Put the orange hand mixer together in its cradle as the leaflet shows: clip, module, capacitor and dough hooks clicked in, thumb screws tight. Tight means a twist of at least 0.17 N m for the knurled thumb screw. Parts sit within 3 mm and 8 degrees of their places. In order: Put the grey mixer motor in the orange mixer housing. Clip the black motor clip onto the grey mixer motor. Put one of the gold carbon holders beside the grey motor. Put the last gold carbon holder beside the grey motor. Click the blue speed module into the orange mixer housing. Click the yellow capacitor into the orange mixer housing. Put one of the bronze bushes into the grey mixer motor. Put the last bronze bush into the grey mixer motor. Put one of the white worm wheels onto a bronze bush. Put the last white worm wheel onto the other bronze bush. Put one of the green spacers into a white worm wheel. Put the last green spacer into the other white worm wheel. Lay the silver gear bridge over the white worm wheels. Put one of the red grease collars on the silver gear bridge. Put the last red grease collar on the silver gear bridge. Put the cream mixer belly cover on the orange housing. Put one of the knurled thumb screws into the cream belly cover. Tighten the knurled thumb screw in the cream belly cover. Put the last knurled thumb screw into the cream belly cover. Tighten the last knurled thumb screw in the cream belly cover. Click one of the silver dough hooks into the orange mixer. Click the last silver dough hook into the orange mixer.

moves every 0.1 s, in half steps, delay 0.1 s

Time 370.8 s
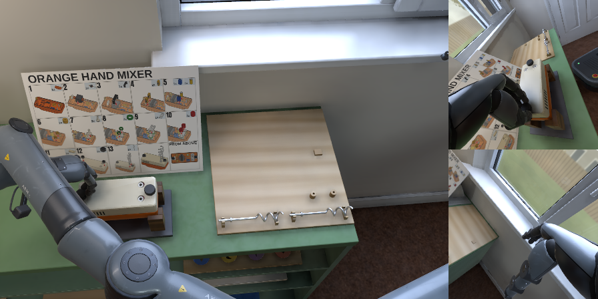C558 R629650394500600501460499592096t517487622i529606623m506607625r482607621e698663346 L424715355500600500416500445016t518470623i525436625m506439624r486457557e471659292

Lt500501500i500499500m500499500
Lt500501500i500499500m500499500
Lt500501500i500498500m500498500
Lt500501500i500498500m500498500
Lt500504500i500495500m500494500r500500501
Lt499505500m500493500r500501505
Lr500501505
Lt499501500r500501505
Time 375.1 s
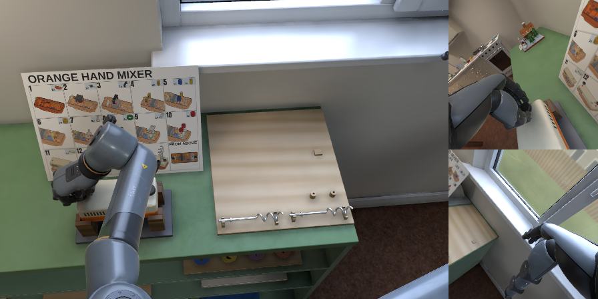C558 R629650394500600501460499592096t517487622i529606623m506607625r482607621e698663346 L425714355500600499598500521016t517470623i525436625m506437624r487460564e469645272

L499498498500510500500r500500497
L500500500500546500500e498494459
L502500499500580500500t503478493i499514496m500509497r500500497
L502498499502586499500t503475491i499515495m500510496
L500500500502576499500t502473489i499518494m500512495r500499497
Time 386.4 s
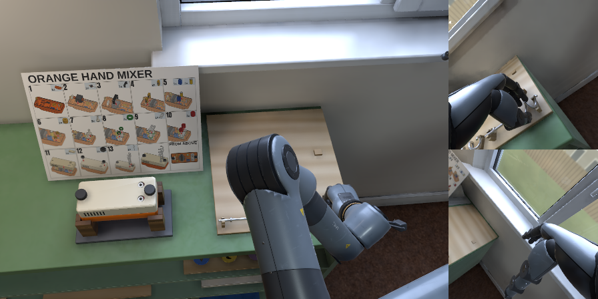C558 R629650394500600501460499592096t517487622i529606623m506607625r482607621e698663346 L581744358499600504508504400019t517469623i525434624m506434624r487459566e518633325

L500488500r500500497
L497470500500500497500t504470487r500500497e491472481
L479456500501502492500r500500497
L450450501501500483500i499516495r500500497
L425448502502500472500
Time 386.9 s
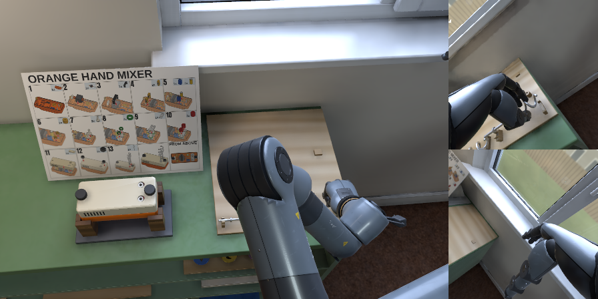C558 R629651394500600501460499592096t517487622i529606623m506607625r482607621e698663346 L578737359504600504508504400017t517468622i525435624m506435624r487459561e514629321

L406446503502500466500r500499497e367492388
L399446501502500466500e401470369
L402444501502500463500e416482356
L404444500502500463500r500499499
L402444501501500465500
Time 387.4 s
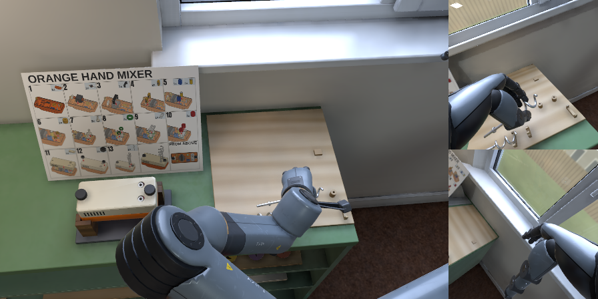C558 R629650394500600501460499591096t517487622i529606623m506607625r482607621e698663346 L554722359534594507510503401017t517468622i525435624m506435624r487458558e484624291

L412452503502500469500
L439466503501500477500
L459478504501500486500
L467480505501500489500
R503500500 L466480503501500489500
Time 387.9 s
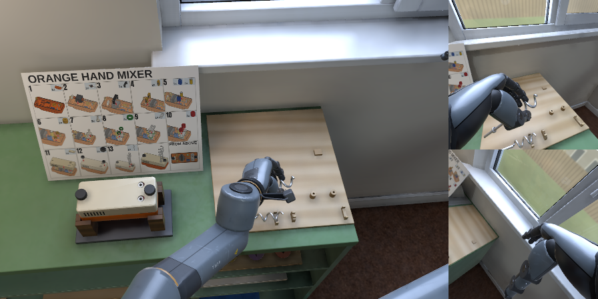C558 R629650394500600501460499591096t517487622i529606623m506607625r482607621e698663346 L537711360554584508510503401017t517468622i525435624m506435624r486458557e473632263

L463480500501500489500
L466484501499498490500
L473486500501498492500
L473488500500500494500
L476488500499500493500e501502486
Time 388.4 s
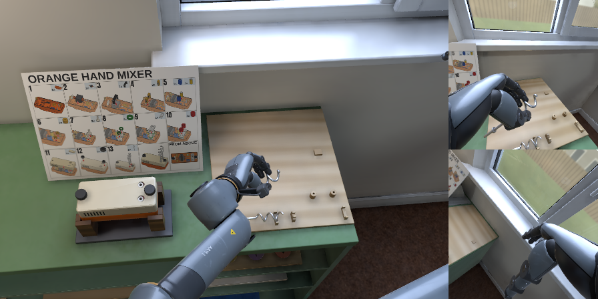C558 R629650394500600501460499592096t517487622i529606623m506607625r482607621e698663346 L528707361563577509511503401017t517468622i525435624m506435624r486458557e473632255

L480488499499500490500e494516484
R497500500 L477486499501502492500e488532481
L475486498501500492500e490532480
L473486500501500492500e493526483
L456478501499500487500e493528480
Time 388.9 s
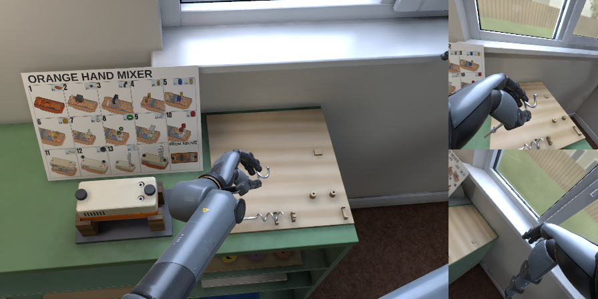C558 R628650394500600501460499592096t517487622i529606623m506607625r482607621e698663346 L522703361569572510511502401017t517468622i525435624m506435624r486458557e472638250

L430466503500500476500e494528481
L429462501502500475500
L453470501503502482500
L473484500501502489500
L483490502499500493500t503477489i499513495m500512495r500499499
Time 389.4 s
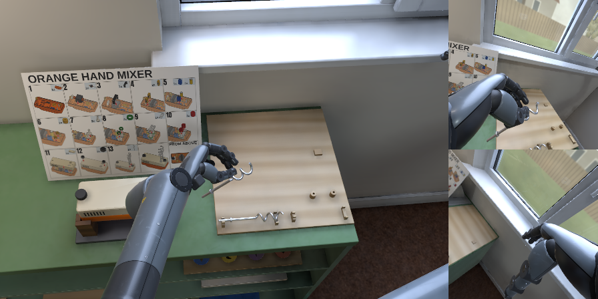C558 R628650394500600501460499592096t517487622i529606623m506607625r482607621e698663346 L509695361580559510511502401000t518452617i524443622m506446619r486458557e471643247

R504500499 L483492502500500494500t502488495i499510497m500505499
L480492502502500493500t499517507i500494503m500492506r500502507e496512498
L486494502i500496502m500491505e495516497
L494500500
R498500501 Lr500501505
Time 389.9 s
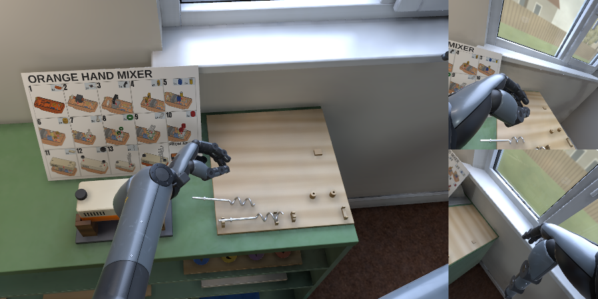C558 R629650394500600501460499592096t517487622i529606623m506607625r482607621e698664346 L505693362583555510511502401008t517464623i525439624m506440624r487459563e470645247

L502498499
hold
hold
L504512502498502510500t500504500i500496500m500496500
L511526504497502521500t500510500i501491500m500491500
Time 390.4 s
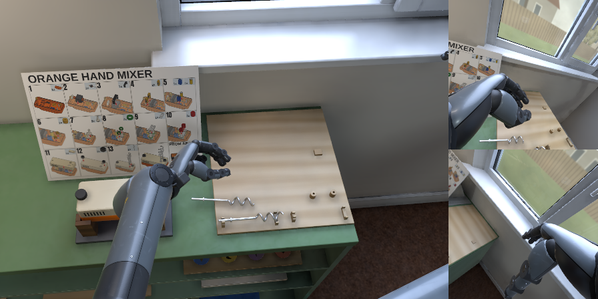C558 R629650394500600501460499592096t517487622i529606623m506607625r482607621e698663346 L505693361583555510511502401013t517468623i525438624m506439624r487460567e470645246

L518538505498504531500t500511500i501489500m500489500
L519546507499504535500
L519550507498504537500
L519550507497504540500
L521552506499504538500
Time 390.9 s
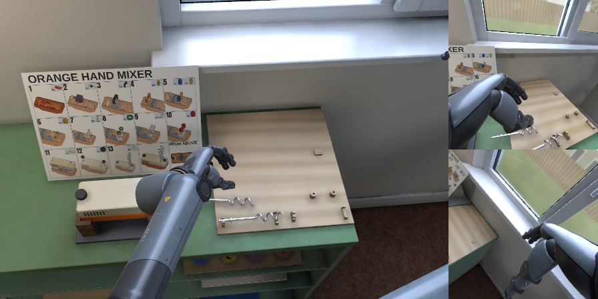C558 R629650394500600501460499592096t517487622i529606623m506607625r482607621e698663346 L509705363563578506507502400035t517479623i526427624m506427624r487460567e469645249

L522552507499504538500
L522550507500504540500
L522552507500506540500
L522554504502506538500
L521554506502504538500e493512543
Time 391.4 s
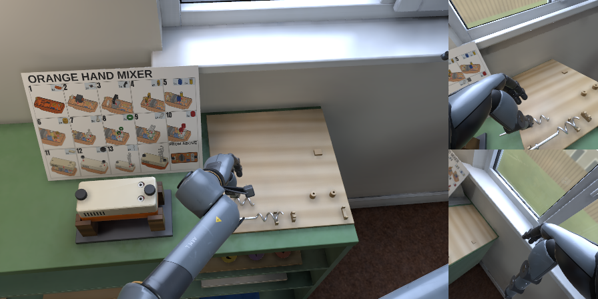C558 R629650394500600501460499592096t517487622i529606623m506607625r482607621e698663346 L513720364531595502501502400036t517479623i526427624m506427624r487460567e468646257

L520552504502504538500
L519550507503504537500
L515546505503504527500
L508538503503502516500
L503522500501502507500
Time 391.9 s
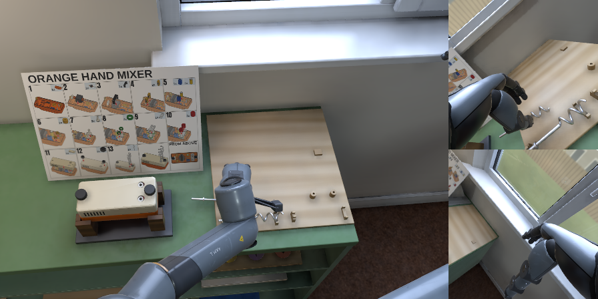C558 R629650394500600501460499592096t517487622i529606623m506607625r482607621e698663346 L517734366502600503496503400036t517479623i526427624m506427624r487460567e466651270

hold
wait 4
L500500500
hold
hold
L499518498500504500500
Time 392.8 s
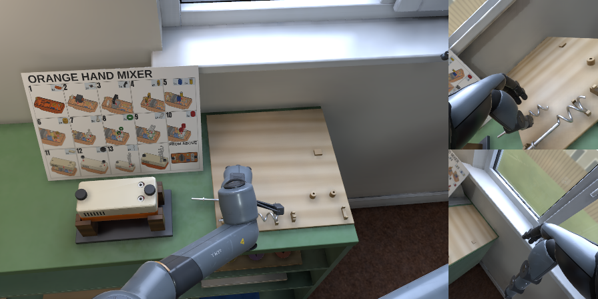C558 R629650394500600501460499592096t517487622i529606623m506607625r482607621e698663346 L517735366500600503496503400036t517479623i526427624m506427624r487460567e466653272

L497534497502508499500
L496538498502508499500
L496534498
L499528498
L503522500
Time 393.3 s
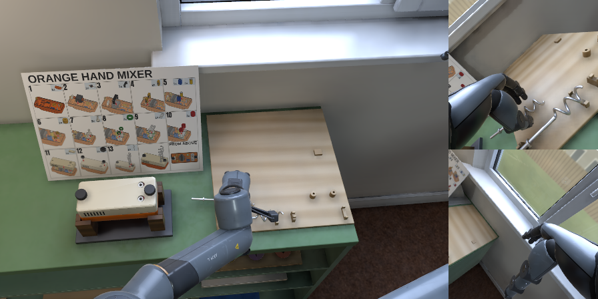C558 R628650394500600501460499592096t517487622i529606623m506607625r482607621e698663346 L517743365501600504491504400036t517479623i526427624m506427624r487460567e466657272

L501516502
L500512500
hold
L499504498
hold
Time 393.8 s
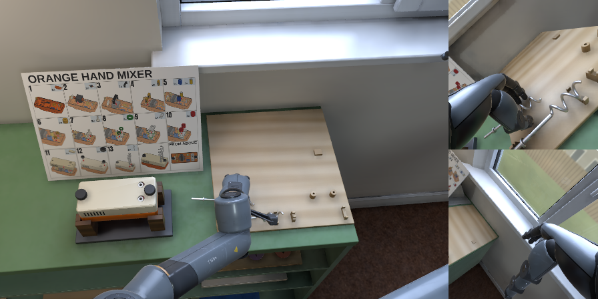C558 R629650394500600501460499592096t517487622i529606623m506607625r482607621e698663346 L517746365501600504491504400036t517479623i526427624m506427624r487460567e465659274

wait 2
Lt500494500i500504500m500505500
Lt500489500i499510500m500511500
Li499511500m500511500
Lt500495499i500501500m500501499
Lt501484495i500505498m500505497r500499498
